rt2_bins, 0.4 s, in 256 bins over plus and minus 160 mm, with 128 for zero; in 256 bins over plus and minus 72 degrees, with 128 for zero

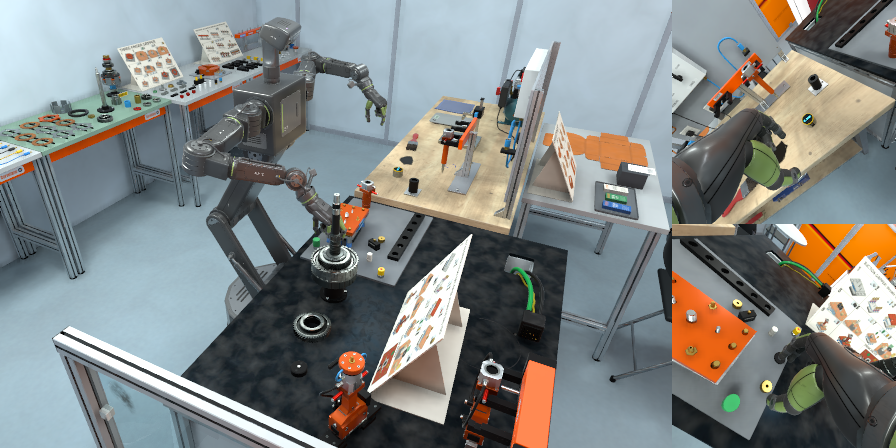R 428 -381 957, -1 5 -100, 100 7 -1, 60, tips 15 9 124, 24 82 125, 6 87 125, -10 40 66, -21 39 60. L 316 397 1067, 0 0 -100, -99 17 0, 34, tips 15 -13 124, 15 -80 125, 6 -43 74, -10 -40 66, -21 -39 60. Base. Camera 940 -1587 1834, -31 78 -54, 92 39 3

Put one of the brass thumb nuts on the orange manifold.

0 127 121 112 125 128 129 151 128 131 128 128 124 128 128 122 128 128 128 128 128 128 128 128 128 129 128 128 128 165 128 128 128 128 128 128 128 128 128 128 128 128 128 128 128 128 128 128
